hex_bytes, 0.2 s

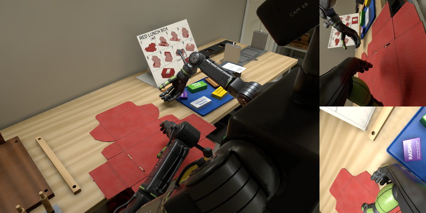R -5 596 959, -84 30 -45, 8 89 45, 60, tips 15 9 125, 21 84 126, 4 84 125, -12 85 122, -28 87 109. L -1 633 646, -54 82 19, -27 4 -96, 96, tips 15 12 123, 21 -106 124, 4 -106 125, -13 -107 122, -28 -104 102. Base. Camera 1482, -1 58 82, 100 3 0

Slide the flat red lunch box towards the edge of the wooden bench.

7C386B8418008008005DA800800800800800800800800800800800800800800800867811883800800800000800800800800800800800800800800800800800800800800800800
